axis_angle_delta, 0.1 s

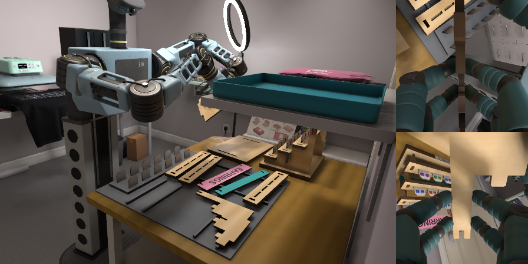R 458 173 262, 45 58 -68, -56 78 29, 19, tips 18 -17 131, 19 18 131, -19 17 131, -19 -18 131. L 350 209 211, -33 -60 -73, -47 -56 68, 0, tips 19 7 130, 19 -8 131, -19 -7 131, -19 8 130. Base. Camera 772 -860 470, -38 87 -31, 91 41 5

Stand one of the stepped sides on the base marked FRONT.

right position: -0.2 -0.3 0.3; gripper: 2.9; thumb: 0.0 -0.7 0.0; index: 0.0 0.6 0.0; middle: 0.0 0.7 0.0; ring: 0.0 -0.7 0.0
left position: 0.0 0.0 0.0; rotation: -0.41 0.39 0.82 0.1; thumb: 0.0 -3.0 -2.1; index: 0.0 4.3 -3.8; middle: 0.0 4.3 -3.8; ring: 0.0 -4.1 -3.6
base: 0.0 0.0 0.0
